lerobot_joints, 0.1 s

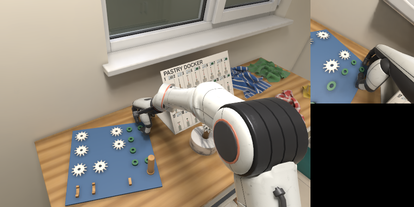R joints 4 36 91 28 25 -45, 776 20 39, -2 10 -99, 99 14 0, 19, tips 24 38 154, 24 95 156, 9 62 105, -14 57 94, -30 56 85. Torso joints 453. Base. Camera 165 193 725, 71 -28 -65, -33 -94 4
{"j1.pos": 4.5, "j2.pos": 35.6, "j3.pos": 90.5, "j4.pos": 28.1, "j5.pos": 25.3, "j6.pos": -45.4, "grip.pos": 14, "thumb_x.pos": 24.0, "thumb_y.pos": 38.0, "thumb_z.pos": 154.4, "index_x.pos": 24.2, "index_y.pos": 95.2, "index_z.pos": 156.3, "middle_x.pos": 8.8, "middle_y.pos": 61.6, "middle_z.pos": 105.4, "ring_x.pos": -14.5, "ring_y.pos": 57.2, "ring_z.pos": 93.7, "little_x.pos": -30.3, "little_y.pos": 55.6, "little_z.pos": 85.0, "t1.pos": 453.3, "forward.pos": 0.0, "left.pos": 0.0, "turn_left.pos": 0.0}

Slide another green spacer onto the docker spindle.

{"j1.pos": 5.0, "j2.pos": 38.6, "j3.pos": 88.2, "j4.pos": 30.9, "j5.pos": 24.5, "j6.pos": -48.3, "grip.pos": 14, "thumb_x.pos": 24.4, "thumb_y.pos": 38.4, "thumb_z.pos": 153.9, "index_x.pos": 24.1, "index_y.pos": 95.3, "index_z.pos": 156.4, "middle_x.pos": 8.9, "middle_y.pos": 61.7, "middle_z.pos": 105.9, "ring_x.pos": -14.6, "ring_y.pos": 57.2, "ring_z.pos": 93.6, "little_x.pos": -30.0, "little_y.pos": 55.7, "little_z.pos": 85.2, "t1.pos": 453.2, "forward.pos": -0.2, "left.pos": -0.2, "turn_left.pos": 0.0}
